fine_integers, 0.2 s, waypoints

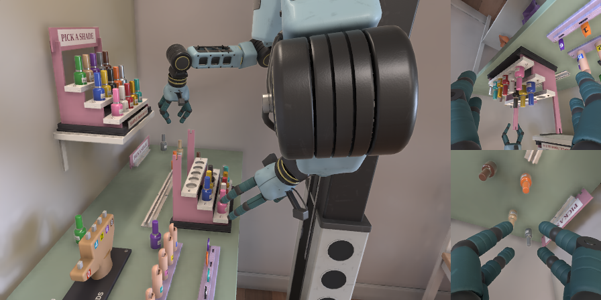R 371 -357 200, 14 -31 -94, 91 41 0, 29, tips 19 -23 131, 19 23 131, -19 22 131, -19 -22 131. L 93 76 153, 41 -49 -77, 76 65 0, 112, tips 19 66 131, 19 -66 131, -19 -66 131, -19 66 131. Base. Camera 127 686 511, 5 -93 -37, -100 -8 6
37116,-35704,20022,15368,23872,-2681,2904,1856,-2253,13136,1857,2271,13062,-1857,2242,13115,-1857,-2248,13110,9315,7606,15292,10415,22550,-3790,11170,1884,6629,13094,1857,-6618,13123,-1857,-6613,13127,-1857,6604,13103,0,0,0

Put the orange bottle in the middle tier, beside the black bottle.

37490,-36535,12930,16024,23455,-2798,2906,1856,-2250,13139,1857,2321,13060,-1857,2175,13129,-1857,-2256,13105,9285,7622,15286,10416,22548,-3790,11170,1881,6623,13098,1857,-6562,13145,-1857,-6562,13113,-1857,6554,13123,-8,-11,-1
